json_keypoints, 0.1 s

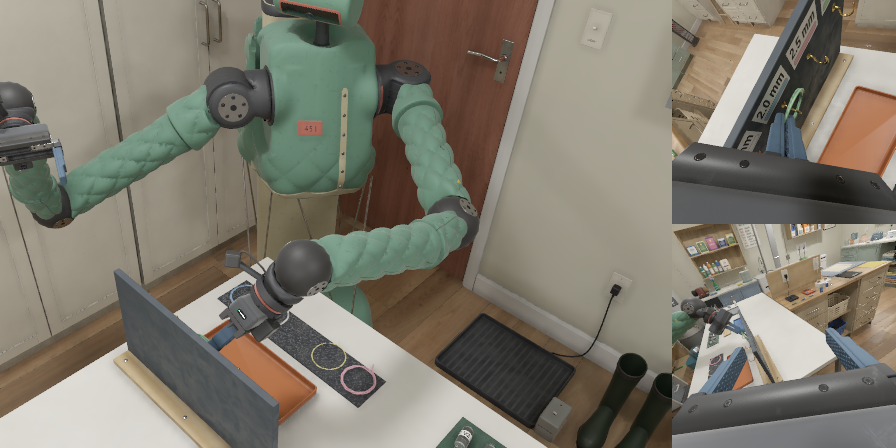R 584 -662 1183, 95 18 -24, 17 -98 -3, 110. L 870 -382 1023, -1 -69 -72, -67 54 -51, 2. Camera 1564 -424 1799, -76 25 -60, 26 96 8
{"right": {"points": [469.7, -682.7, 1211.7, 572.9, -597.7, 1184.6, 595.6, -725.6, 1181.4]}, "left": {"points": [870.8, -298.9, 1109.3, 862.7, -375.8, 1016.9, 877.6, -387.9, 1028.4]}}

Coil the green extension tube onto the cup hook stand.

{"right": {"points": [469.7, -682.9, 1211.6, 572.9, -597.8, 1184.5, 595.7, -725.8, 1181.3]}, "left": {"points": [864.8, -287.9, 1113.3, 857.5, -365.6, 1021.6, 870.9, -376.4, 1031.8]}}
